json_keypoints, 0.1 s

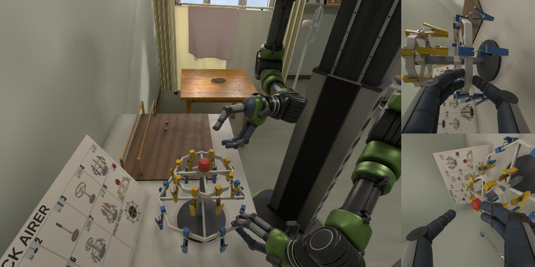R 495 -72 303, 89 -16 -44, -36 34 -86, 44, tips 0 -31 145, 12 30 146, -12 30 146. L 557 76 112, 13 -96 -26, -3 26 -97, 10, tips 0 14 145, 12 -13 146, -12 -13 146. Base. Camera 868 262 662, -53 -61 -58, -77 64 3
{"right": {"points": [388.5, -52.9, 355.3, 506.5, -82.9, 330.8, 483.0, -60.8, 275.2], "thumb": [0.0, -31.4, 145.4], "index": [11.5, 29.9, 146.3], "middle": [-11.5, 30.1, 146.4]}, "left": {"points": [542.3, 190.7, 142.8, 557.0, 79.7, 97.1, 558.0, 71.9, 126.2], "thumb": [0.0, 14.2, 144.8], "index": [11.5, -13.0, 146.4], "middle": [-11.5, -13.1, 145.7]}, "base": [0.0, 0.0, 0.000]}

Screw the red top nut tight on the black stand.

{"right": {"points": [423.1, -31.4, 391.5, 525.3, -86.2, 347.0, 503.6, -49.6, 298.6], "thumb": [0.0, -31.6, 145.3], "index": [11.5, 30.1, 146.2], "middle": [-11.5, 30.8, 146.3]}, "left": {"points": [542.1, 191.2, 143.1, 557.1, 79.0, 102.2, 557.8, 73.8, 121.5], "thumb": [0.0, 2.2, 140.1], "index": [11.5, -3.2, 142.7], "middle": [-11.5, -5.7, 142.8]}, "base": [0.1, 0.0, 0.000]}
